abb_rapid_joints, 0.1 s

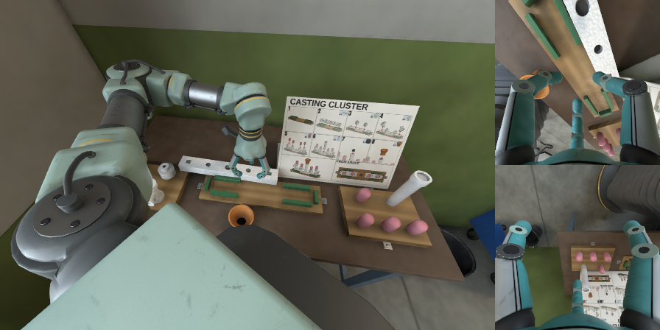R joints -24 134 20 117 -78 76 105, 399 -338 293, 0 0 -100, 0 100 0, 142, tips 0 -82 147, 71 41 147, -71 41 147. L joints 84 60 -90 129 -129 106 65, 380 268 137, 0 0 -100, 86 50 0, 55, tips 0 35 146, 31 -18 147, -31 -18 147. Torso joints 435. Base. Head 38 51. Camera 85 47 615, 49 39 -78, 62 -79 0
T_ROB_R: MoveAbsJ [-24.3,134.0,19.9,117.0,-78.3,75.7,105.3], vmax, fine, tool0;
T_ROB_R: g_MoveTo 142.1;
T_ROB_R: Set_thumb [0.0,-81.8,146.7];
T_ROB_R: Set_index [70.7,40.8,146.7];
T_ROB_R: Set_middle [-70.7,40.8,146.7];
T_ROB_L: MoveAbsJ [83.7,59.7,-89.6,128.5,-129.4,106.4,65.5], vmax, fine, tool0;
T_ROB_L: g_MoveTo 54.6;
T_ROB_L: Set_thumb [0.0,35.1,146.5];
T_ROB_L: Set_index [30.6,-17.7,146.8];
T_ROB_L: Set_middle [-30.6,-17.7,146.9];
Set_torso [435.2];
Set_base [0.0,0.0,0.0];
Set_head [38.0,51.0];

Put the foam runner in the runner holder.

T_ROB_R: MoveAbsJ [-24.4,134.0,19.9,116.9,-78.3,75.6,105.3], vmax, fine, tool0;
T_ROB_L: MoveAbsJ [83.5,60.1,-89.7,128.3,-129.4,106.1,65.0], vmax, fine, tool0;
T_ROB_L: g_MoveTo 57.1;
T_ROB_L: Set_thumb [0.0,38.3,146.5];
T_ROB_L: Set_index [33.2,-19.2,146.8];
T_ROB_L: Set_middle [-33.3,-19.1,146.9];
Set_base [-0.1,0.0,0.0];
Set_head [37.8,51.0];
